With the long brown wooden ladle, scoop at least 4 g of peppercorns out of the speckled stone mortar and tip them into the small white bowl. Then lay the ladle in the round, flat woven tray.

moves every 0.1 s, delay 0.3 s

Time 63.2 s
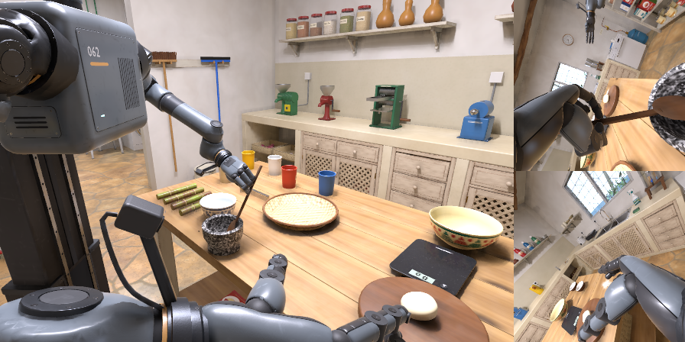C519 R515553307554523581580516442096t517487622i529606623m506607625r482607621e390556319 L492596470562578487473536589000t517466608i525444609m506455564r486458556e394513531

L501500487500516501500
L500500488500516501500
L499499488500516500500
L499499488500516500500
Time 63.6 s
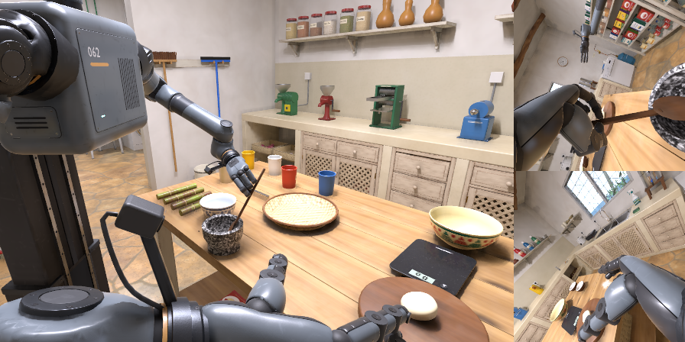C519 R515553307554523581580516442096t517487622i529606623m506607625r482607621e390556319 L493596464557578473496536593000t517466608i525444609m506455564r486458556e401515533

L498500488499517500500e519507499
L497500488499516500500e519507498
L497499488500516500500
L497500488501516501500
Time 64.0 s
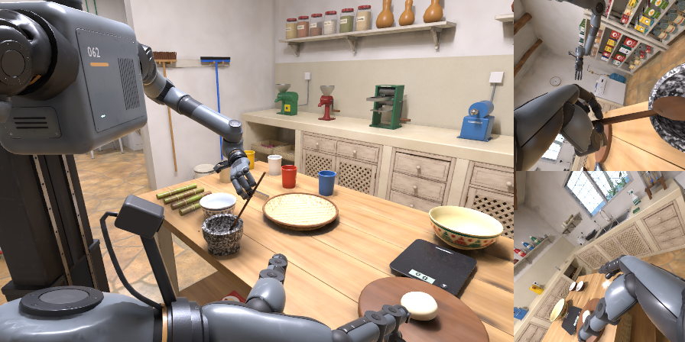C519 R514553307554523581580516442096t517487622i529606623m506607625r482607621e390556319 L492596458548578460518536592000t517466608i525444609m506455564r486458556e409518533

L496500488500516501500
L495500488500516500500
L494499488501516500500
L494499488501516500500
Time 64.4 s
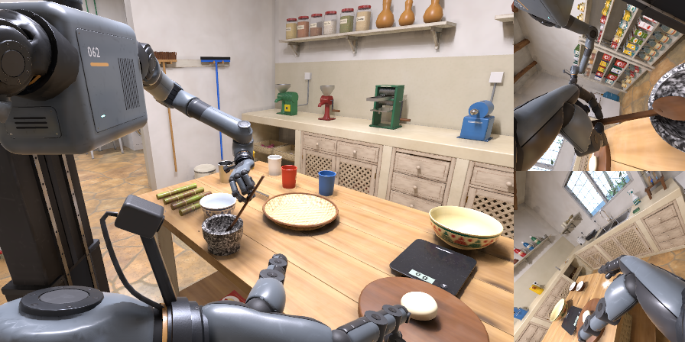C519 R514553307554523581580516442096t517487622i529606623m506607625r482607621e390556319 L490596452537578449540536584000t517466608i525444609m506455564r486458556e417521532

L493500489501516500500
L491500490501516499500
L494502494503508500500
L498504500506497501500e503492503
